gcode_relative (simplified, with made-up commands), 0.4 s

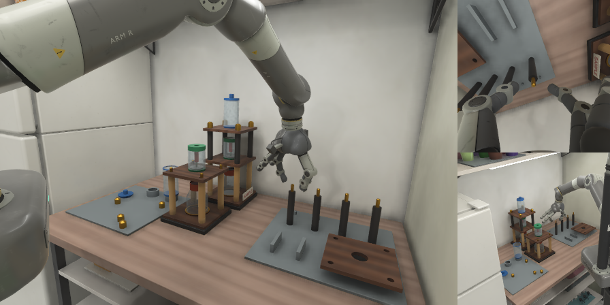R 800 98 162, 20 7 -98, -1 100 7, 57, tips 0 -41 176, 30 125 157, 0 39 178, -30 124 157. Base. Camera 187 -419 417, 56 80 -21, 82 -57 2

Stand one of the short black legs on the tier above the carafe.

G91 G1 X-1.2 Y-0.2 Z-22.9 A0.0 B0.0 C0.0 S42.2
M100 (thumb) 0.0 5.1 0.1
M100 (middle) 0.0 -5.6 0.1
